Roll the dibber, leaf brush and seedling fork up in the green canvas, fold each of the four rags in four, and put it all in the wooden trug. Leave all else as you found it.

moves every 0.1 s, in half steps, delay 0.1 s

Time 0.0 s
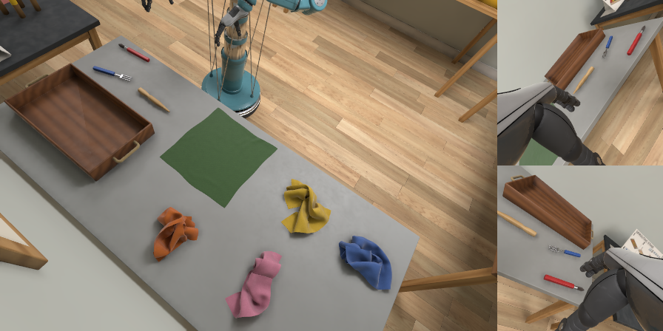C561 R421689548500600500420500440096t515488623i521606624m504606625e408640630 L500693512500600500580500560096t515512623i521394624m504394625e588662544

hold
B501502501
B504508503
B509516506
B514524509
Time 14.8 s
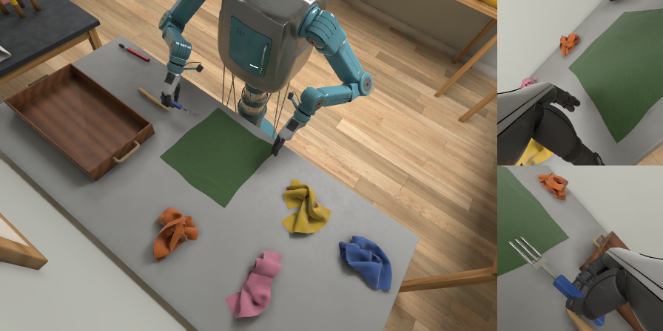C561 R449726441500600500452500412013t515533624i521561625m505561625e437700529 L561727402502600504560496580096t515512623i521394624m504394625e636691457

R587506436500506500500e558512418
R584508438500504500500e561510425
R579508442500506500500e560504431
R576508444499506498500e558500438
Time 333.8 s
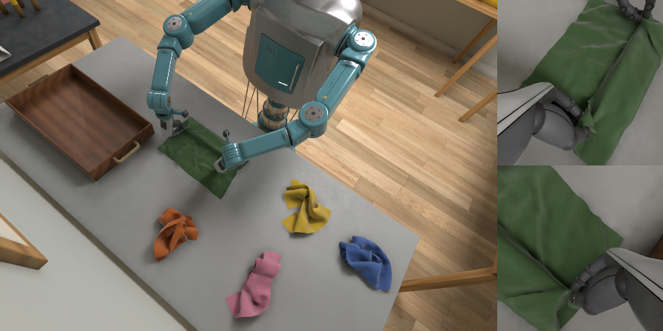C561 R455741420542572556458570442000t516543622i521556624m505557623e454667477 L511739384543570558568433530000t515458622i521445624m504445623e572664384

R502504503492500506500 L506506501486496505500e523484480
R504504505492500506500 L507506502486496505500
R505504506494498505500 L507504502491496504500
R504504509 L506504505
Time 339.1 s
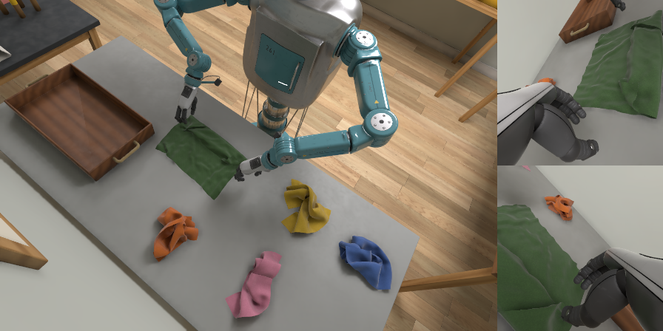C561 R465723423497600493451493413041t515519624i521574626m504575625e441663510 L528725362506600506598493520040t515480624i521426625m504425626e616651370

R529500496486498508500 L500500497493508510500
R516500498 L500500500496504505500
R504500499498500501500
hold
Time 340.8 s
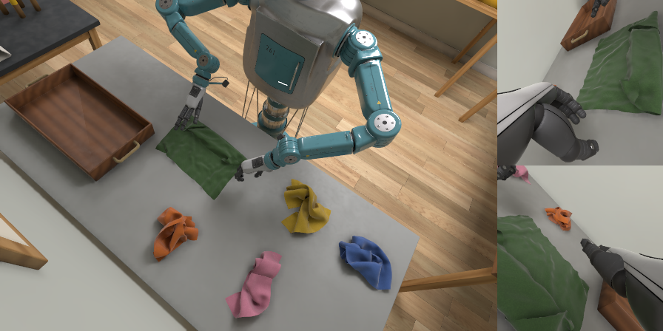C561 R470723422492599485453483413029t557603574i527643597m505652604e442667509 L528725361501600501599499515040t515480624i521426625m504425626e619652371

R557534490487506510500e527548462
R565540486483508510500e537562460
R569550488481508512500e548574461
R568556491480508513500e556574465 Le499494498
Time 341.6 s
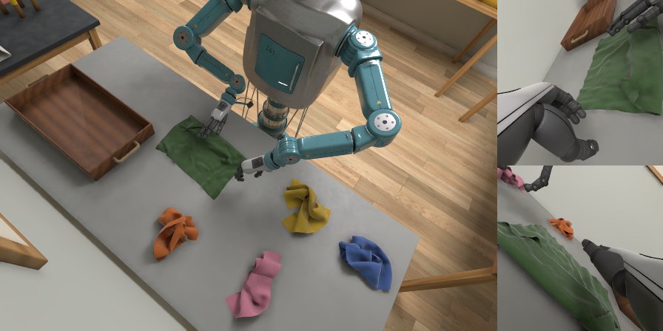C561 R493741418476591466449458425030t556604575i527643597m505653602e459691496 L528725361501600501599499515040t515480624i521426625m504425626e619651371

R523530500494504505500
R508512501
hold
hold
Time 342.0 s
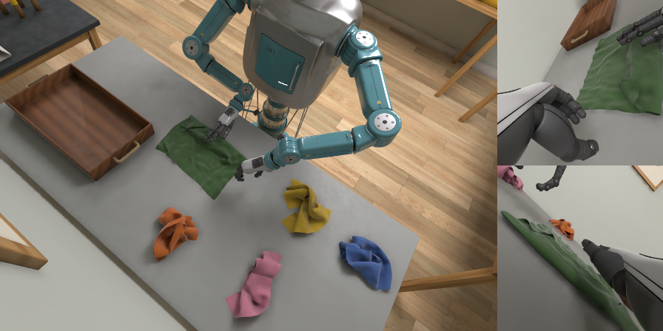C561 R498747418472588462448452429030t556604575i527643597m505653602e466697495 L528725361501600501599499515040t515480624i521426625m504425626e619651371

R500502500
R500504500
R500508500
R500510500
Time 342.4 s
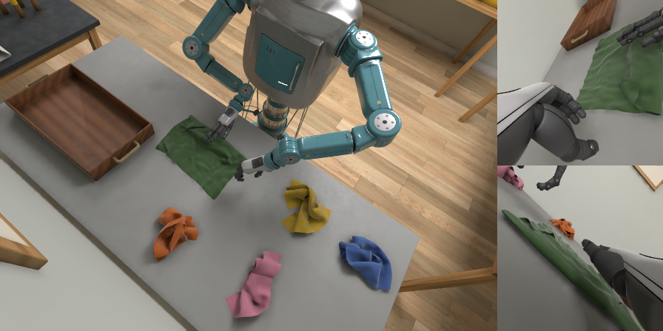C561 R498748418472588462448453429030t556604575i527643597m505653602e466697495 L528725361501600501599499515040t515480624i521426625m504425626e619651371

R500510500
R500510500
R500512500
R500512500
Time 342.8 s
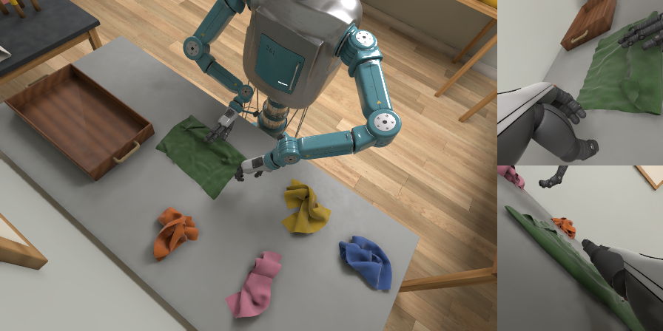C561 R498750418472588462448453429030t556604575i527643597m505653602e467698495 L528725361501600501599499515040t515480624i521426625m504425626e619651371

R500512500500500497500
R502512499
R500512500
R501512502
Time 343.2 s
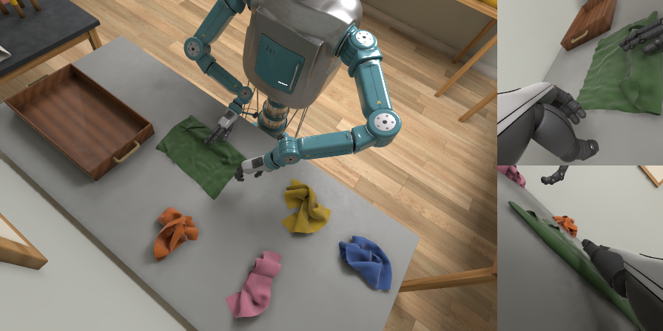C561 R498752418473588462448453429030t556604575i527643597m505653602e468698495 L528725361501600501599499515040t515480624i521426625m504425626e619651371

R500512500
R500510500
R500506500
R500504500
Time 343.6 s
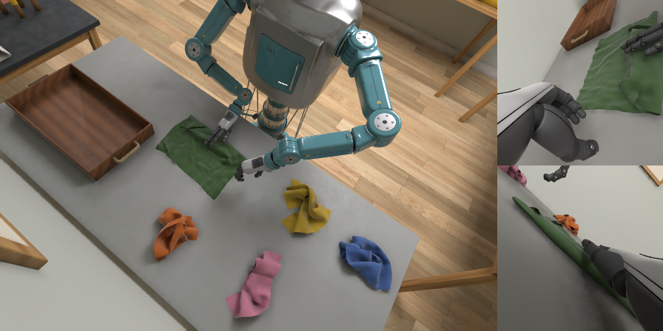C561 R498755418473588462448453429030t556604575i527643597m505653602e469699495 L528725361501600501599499515040t515480624i521426625m504425626e619651371

hold
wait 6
R499500498
R496500495
R493500490
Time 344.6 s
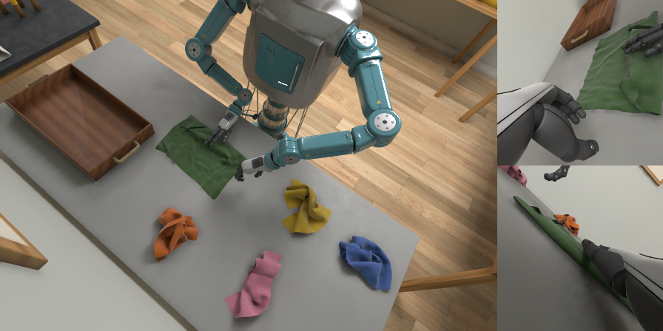C561 R498755418473588462448453429030t556604575i527643597m505653602e469699496 L528725361501600501599499515040t515480624i521426625m504425626e619651371

R492500489
R493500490
R493500490
R493502490
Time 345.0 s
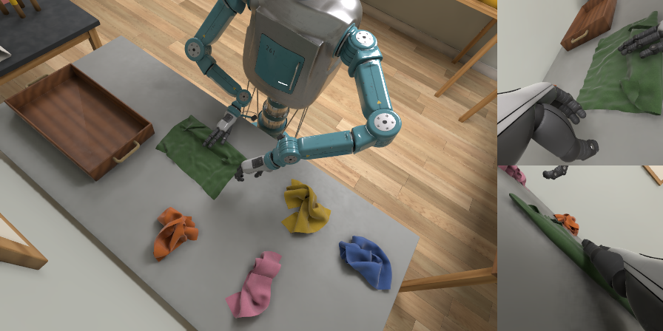C561 R496755416473588462448453429030t556604575i527643597m505653602e469699495 L528725361501600501599499515040t515480624i521426625m504425626e619651371

R493502490
R493500490
R493500490
R494502492
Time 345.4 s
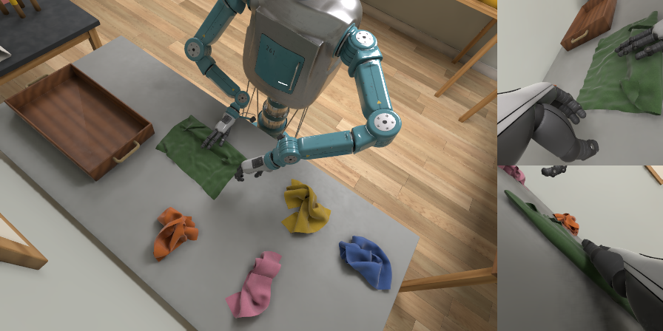C561 R495755414473588462448453429030t556604575i527643597m505653602e468698494 L528725361501600501599499515040t515480624i521426625m504425626e619651371

R494502492
R493500490
R493500490
R494502489
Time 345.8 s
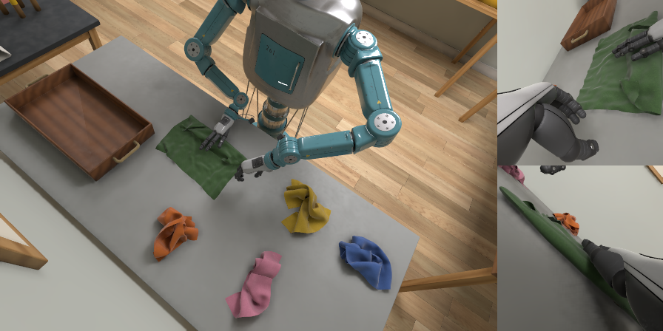C561 R493756412473588462448453429030t556604575i527643597m505653602e468698493 L528725361501600501599499515040t515480624i521426625m504425626e619651371

R494502489
R493500490
R493500490
R493500490
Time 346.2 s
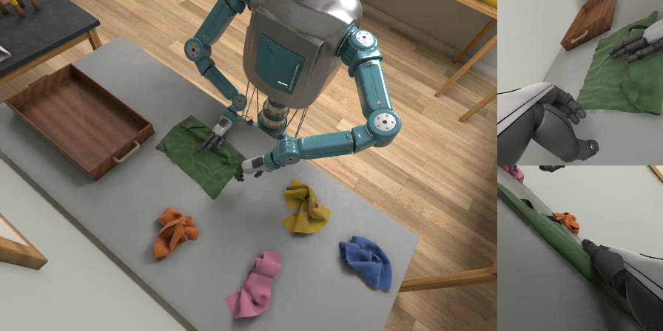C561 R492756410473588462448453429030t556604575i527643597m505653602e468698493 L528725361501600501599499515040t515480624i521426625m504425626e619651371

R493502490
R493502490
R493500490t499501500
R493502490
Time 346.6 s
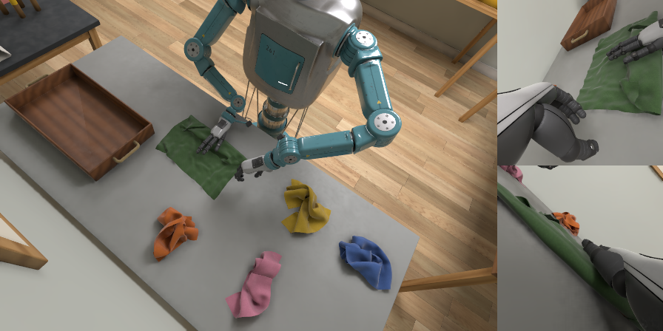C561 R490756408473588462448453429030t556604574i527643597m505653602e468697492 L528725361501600501599499515040t515480624i521426625m504425626e619651371

R493502490t499500500
R494502492
hold
hold
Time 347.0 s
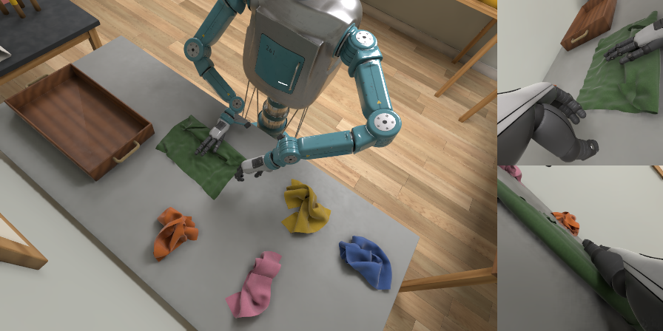C561 R489756406473588462448453429029t554604574i527643597m505653602e468697491 L528725361501600501599499515040t515480624i521426625m504425626e619651371

Rt502500500
hold
hold
Rt500500501
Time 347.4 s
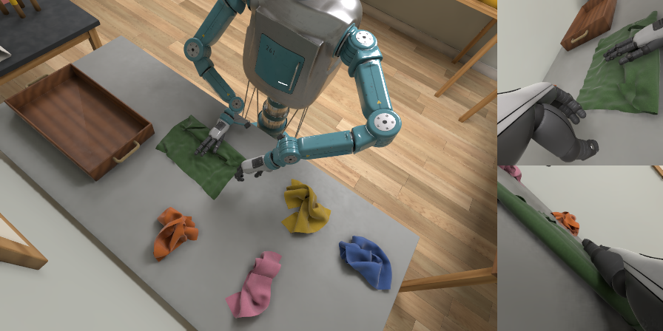C561 R489756406473588462448453429030t556604574i527643597m505653602e468697491 L528725361501600501599499515040t515480624i521426625m504425626e619651371

hold
R500502500t500499501
R500506500t499500501
hold
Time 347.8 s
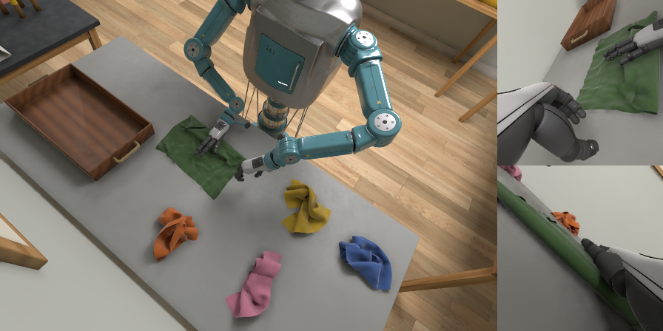C561 R489756406473588462448453429030t557603574i527643597m505653602e468697491 L528725361501600501599499515040t515480624i521426625m504425626e619651371

R498506501
Rt499500501
R497506500t500499501
hold
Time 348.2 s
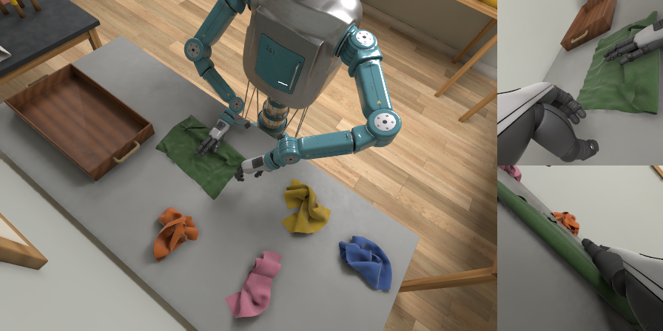C561 R489756406473588461448453429030t556604574i527643597m505653602e469697491 L528725361501600501599499515040t515480624i521426625m504425626e619651371

R500508500t500499501
R499508498t499499502
R496506495t498500502
R492506493
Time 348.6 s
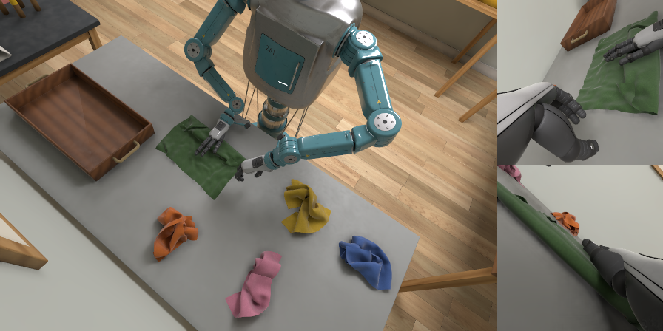C561 R489756405473588461448453429030t556604574i527643597m505653602e469697491 L528725361501600501599499515040t515480624i521426625m504425626e618651371

R491506492
R491508492
R491508492t500499502
R491508492
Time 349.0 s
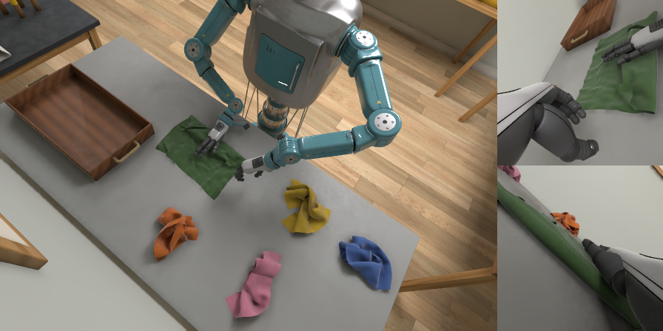C561 R488756404473588461448453429029t555604574i527643597m505653602e469697490 L528725361501600501599499515040t515480624i521426625m504425626e619651371

R491506492
R490508493t499499502
R491508492
R491506492t500499501
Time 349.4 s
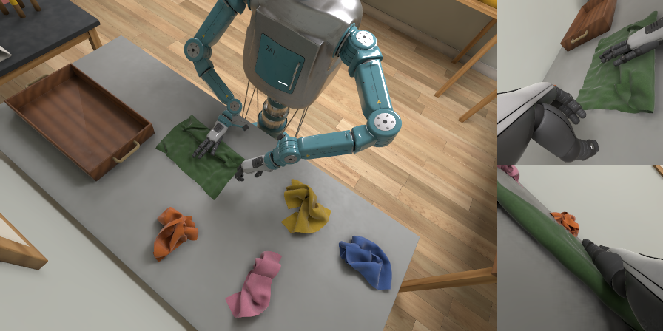C561 R487756402473588461448453429030t555604575i527643597m505653602e469697490 L528725361501600501599499515040t515480624i521426625m504425626e619651371

R492506493
R491508492
R491508492t500499501
R493508490
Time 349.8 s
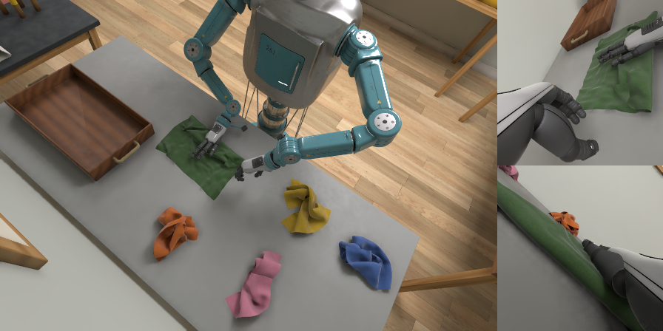C561 R486756401473588461448453429030t555604575i527643597m505653602e469696489 L528725361501600501599499515040t515480624i521426625m504425626e618651371

R493508490
R492506493
R492506493t501499501
R491506492
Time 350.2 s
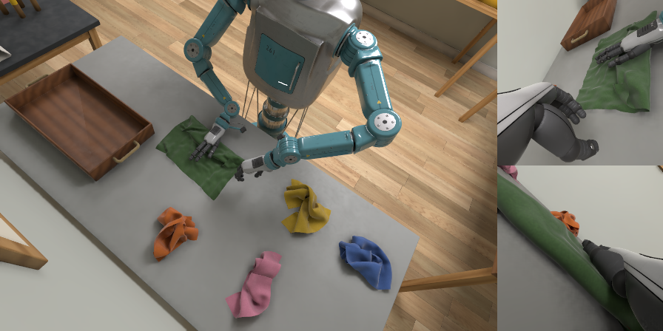C561 R485756399473588461448453429030t555604575i527643597m505653602e469696488 L528725361501600501599499515040t515480624i521426625m504425626e619651371

R493506490t501500501
Rt499501500
R496508498t500501500
hold
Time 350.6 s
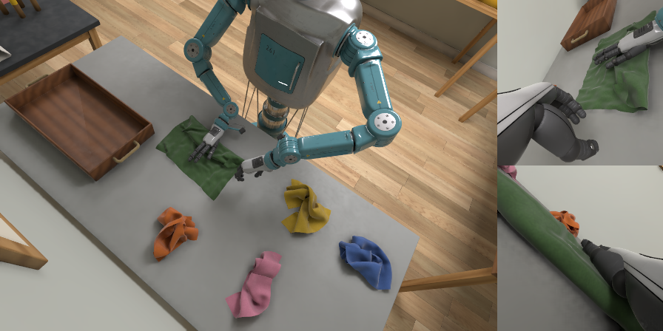C561 R484756397473588461448453429030t556603575i527643597m505653602e469696487 L528725361501600501599499515040t515480624i521426625m504425626e619651371

hold
Rt501500500
Rt498500500
R497496500 L500500500t500505500i500495500m500495500
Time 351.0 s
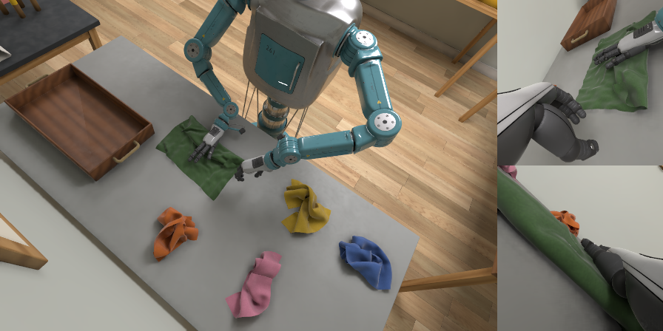C561 R484756397473588461448453429030t557603574i527643597m505653602e469696487 L528725361501600501599499515040t515480624i521426625m504425626e619651371

R497474500t499500501 L500498500t500511500i500490500m500490500
R497452500503498500500 L498496501500498500500t500505500i500496500m500496500
R497442502 L498496504500494500500t500507500i500494500m500494500
R489442516504496499500t500500499e461468512 L492498513500486500500t500509500i500491500m500491500
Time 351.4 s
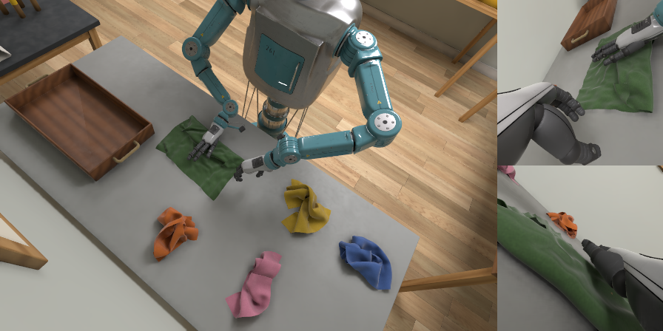C561 R483751398473589462448454428030t556604575i527643597m505653602e467694488 L528725361501600501599499516054t515488624i521419625m504418626e619651371

R476444535508494497500 L482500526500478500500t500513500i500487500m500487500
R461444554509492496500 L473500540498474501500
R448448571509492496500 L462500553498470501500
R445452576511492494500e436442581 L459500558498468501500
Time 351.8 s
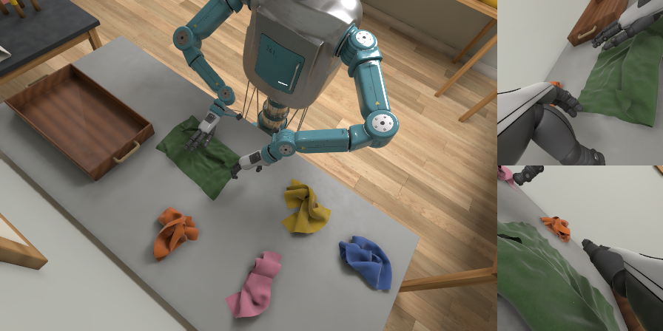C561 R478739404476591465450458424030t556604574i527643597m505653602e457687494 L525724366500600500596499529076t515498624i521407625m504407626e617653371

R446458571510492493500e443436578 L458502557497466502500
R448462564512492493500 L458502554498466504500
R450466560512494493500 L458500554496466505500
R452468559511494494500 L460502553496466505500e434528515
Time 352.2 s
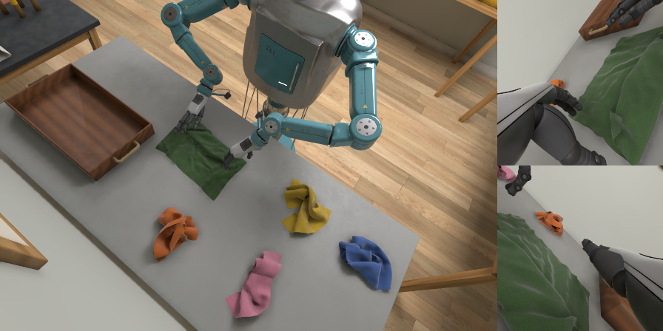C561 R467730419482594471453466419030t556604574i527643597m505653602e445675511 L516725378499600499586502551080t515501624i521406625m504406626e607660372

R454474555511494494500 L460504550496468505500e430526520
R456478548511494494500 L460504547496470505500e430526523
R461482544508496494500 L462504543495472504500
R463486540506496495500 L464504539497474502500
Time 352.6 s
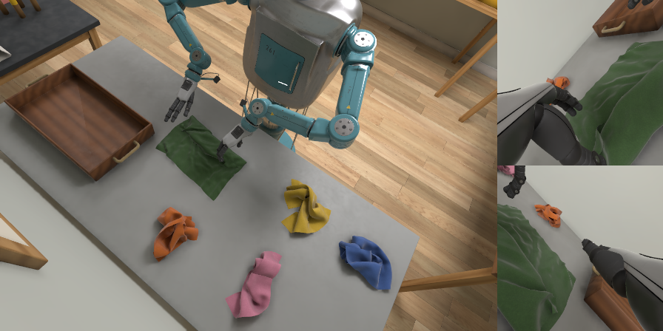C561 R458724431487597478456474414030t556604574i527643597m505653602e441664525 L507725388496600496572506569080t515501624i521406625m504406626e593666376

R466490535506496495500 L468502537497478502500
R475494524506498498500 L476502528497484502500
R488498511
R497500502502500499500
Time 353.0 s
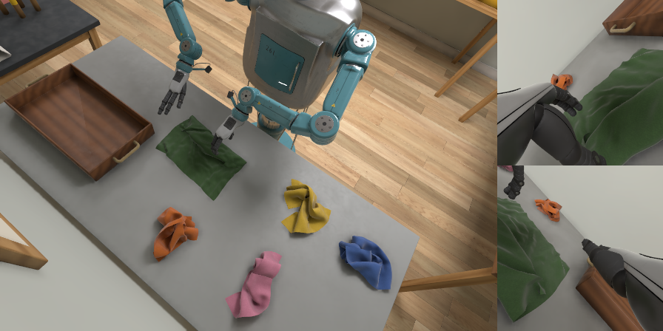C561 R451722438490598481457479412030t556604574i527643597m505653602e441658534 L500725395495600493560509580080t515501624i521406625m504406626e581670381

hold
hold
hold
Rt508494504i499496505m500498502
